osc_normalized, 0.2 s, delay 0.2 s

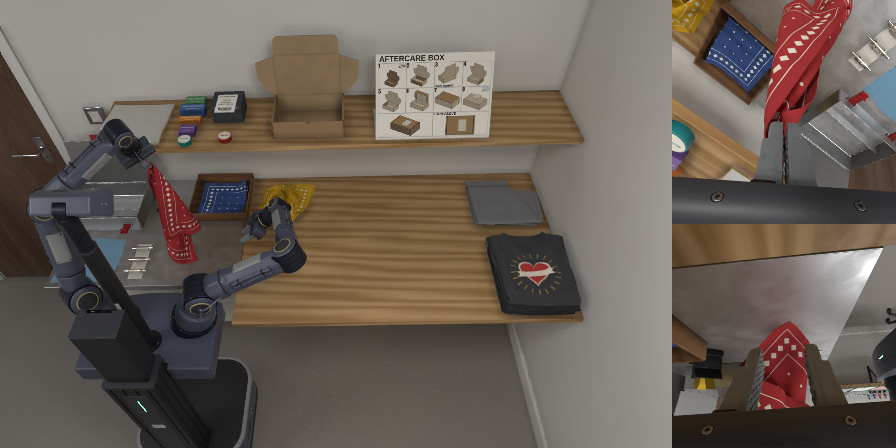R 413 -287 949, 1 71 -70, -100 1 -1, 34. L 424 -9 1320, 39 1 -92, -54 81 -22, 2. Base. Camera -847 -708 2449, 66 3 -75, 1 -100 -3

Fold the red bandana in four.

[0.000, 0.000, 0.000, 0.000, 0.000, 0.000, 0.37, 0.000, 0.006, 0.002, -0.079, 0.006, 0.203, 1.00, 0.000, 0.000, 0.000]
